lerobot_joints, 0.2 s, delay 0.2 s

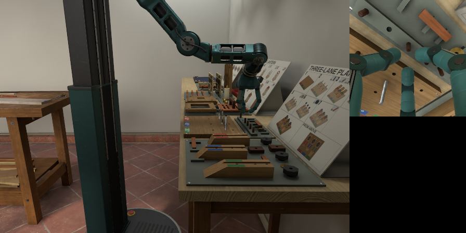R joints -3 33 55 39 -100 75, 531 89 70, 0 0 -100, 35 -94 0, 23, tips 0 -19 152, 18 10 152, -17 10 153. Torso joints 841. Base. Camera 449 -965 321, -21 94 -26, 98 21 -1
{"j1.pos": -2.6, "j2.pos": 33.1, "j3.pos": 55.4, "j4.pos": 38.6, "j5.pos": -100.3, "j6.pos": 75.4, "grip.pos": 15, "thumb_x.pos": 0.0, "thumb_y.pos": -19.4, "thumb_z.pos": 152.3, "index_x.pos": 17.6, "index_y.pos": 10.1, "index_z.pos": 152.1, "middle_x.pos": -16.9, "middle_y.pos": 9.7, "middle_z.pos": 152.5, "t1.pos": 841.2, "forward.pos": 0.0, "left.pos": 0.0, "turn_left.pos": 0.0}

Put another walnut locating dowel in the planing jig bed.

{"j1.pos": -2.6, "j2.pos": 33.6, "j3.pos": 52.9, "j4.pos": 38.3, "j5.pos": -98.7, "j6.pos": 74.0, "grip.pos": 16, "thumb_x.pos": 0.0, "thumb_y.pos": -18.9, "thumb_z.pos": 152.5, "index_x.pos": 17.6, "index_y.pos": 10.7, "index_z.pos": 152.2, "middle_x.pos": -17.0, "middle_y.pos": 10.4, "middle_z.pos": 152.5, "t1.pos": 841.2, "forward.pos": 0.1, "left.pos": 0.0, "turn_left.pos": 0.0}
